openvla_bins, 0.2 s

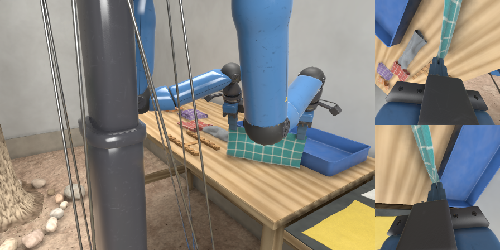R 402 35 972, 11 78 61, 37 -60 71, 3. L 176 3 1059, 13 78 61, -38 61 -70, 3. Base. Camera 478, 1 -95 -32

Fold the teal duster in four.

126 132 124 128 128 128 15 126 132 124 128 128 128 14 128 128 128
